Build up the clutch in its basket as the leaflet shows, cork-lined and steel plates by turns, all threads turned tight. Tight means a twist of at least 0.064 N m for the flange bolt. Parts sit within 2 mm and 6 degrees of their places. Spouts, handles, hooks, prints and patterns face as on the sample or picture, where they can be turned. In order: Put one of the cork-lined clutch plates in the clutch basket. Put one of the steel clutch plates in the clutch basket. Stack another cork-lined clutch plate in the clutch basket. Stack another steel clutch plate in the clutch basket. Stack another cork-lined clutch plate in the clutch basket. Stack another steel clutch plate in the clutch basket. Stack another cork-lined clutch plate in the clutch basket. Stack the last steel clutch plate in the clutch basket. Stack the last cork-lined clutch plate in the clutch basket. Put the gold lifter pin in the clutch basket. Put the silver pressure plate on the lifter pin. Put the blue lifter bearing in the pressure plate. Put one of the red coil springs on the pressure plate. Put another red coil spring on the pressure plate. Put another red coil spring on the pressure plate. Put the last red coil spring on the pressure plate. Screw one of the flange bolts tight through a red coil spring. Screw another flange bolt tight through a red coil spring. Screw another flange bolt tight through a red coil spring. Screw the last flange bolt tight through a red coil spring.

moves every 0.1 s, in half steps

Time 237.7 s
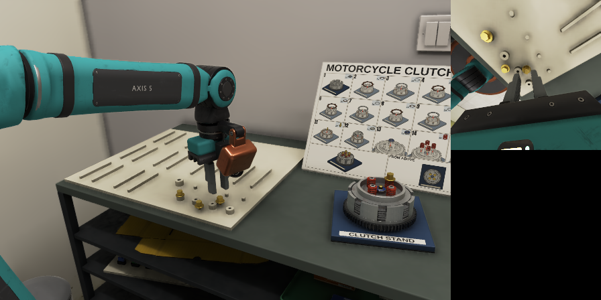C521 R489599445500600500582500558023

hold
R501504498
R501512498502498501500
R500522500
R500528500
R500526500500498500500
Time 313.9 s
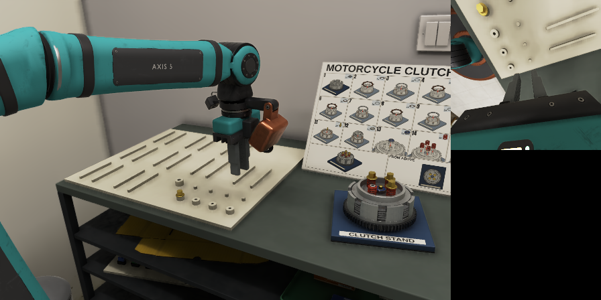C521 R499589446501600499558500582023

R370516528501446502500
R369516528501448502500
R374522526501448502500
R382532524501452502500
R402540522501456502500
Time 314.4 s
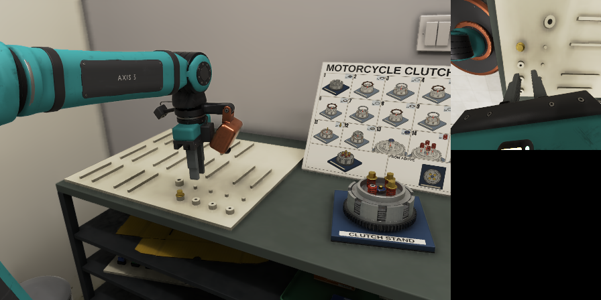C521 R475593451501600500527500596023

R428538516501466502500
R453530510502476500500
R474518504
hold
hold
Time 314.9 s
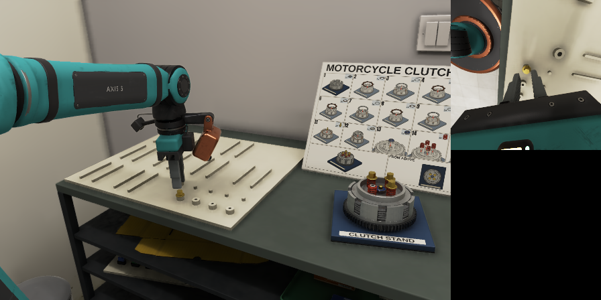C521 R465599453501600500511500599023

R498498500500500502500
hold
hold
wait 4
R500500498
hold
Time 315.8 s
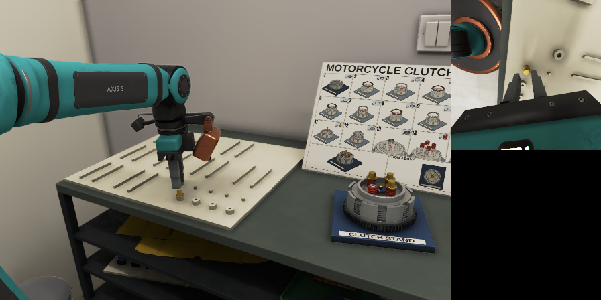C521 R465599454500600500511500599023

hold
R500498498
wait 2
R500504498
R500512498
R500522498
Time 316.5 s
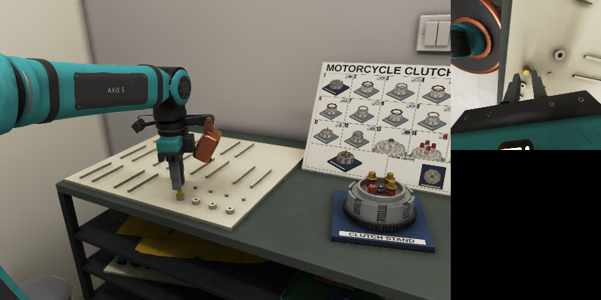C521 R465600454500600500511500599023

R500526500
R498526500
R498524500
R498516498500498500500
hold
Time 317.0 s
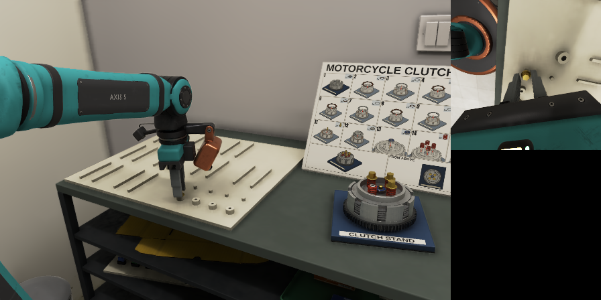C521 R465605454500600500510500599023

hold
R500498498
hold
R500498498500500500477
hold
hold
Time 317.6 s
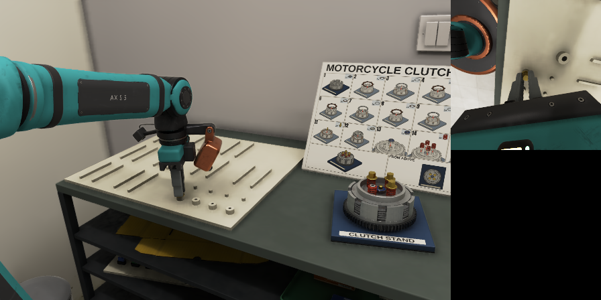C521 R465605454500600500510500600011

hold
R500494498
R500486498
R500476498
R498464498
R498460498
R498464498
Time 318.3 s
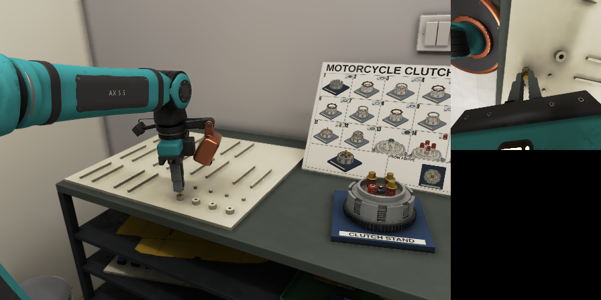C521 R465601454500600500510500600011

R500474498
hold
hold
hold
hold
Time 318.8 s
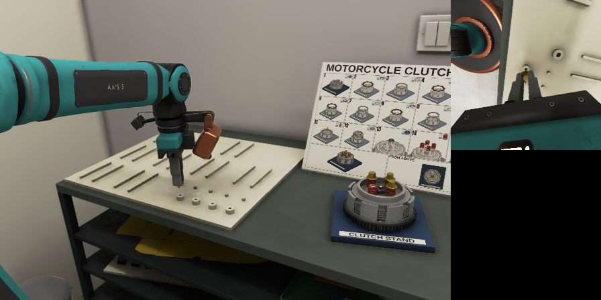C521 R465598454500600500510500600011

R510484495500494500500
R521470492500486500500
R543448484500472500500
R562432477500460500500
R581426473500452500500
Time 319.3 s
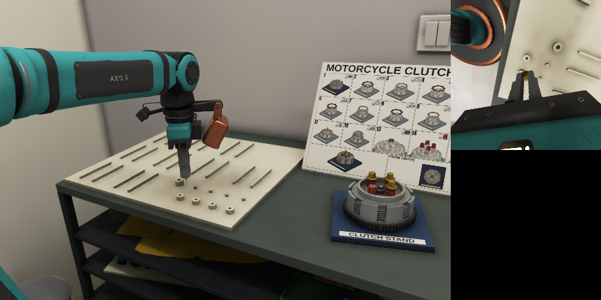C521 R471591452500600500495500600011

R594432467500448498500
R603446464500446498500
R611460462500446498500
R613472460500446500500
R618482460500446500500
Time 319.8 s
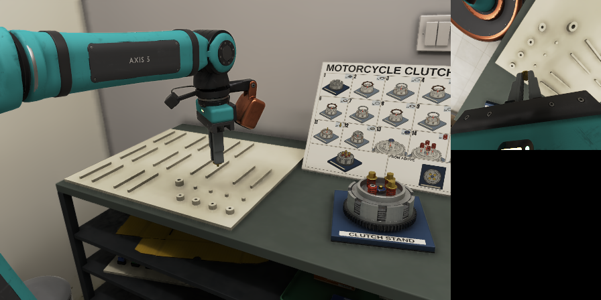C521 R491582446499600500461500592011

R618488459501446498500
R620492459499444497500
R621492459499444497500
R620492458499444497500
R620494458498446499500
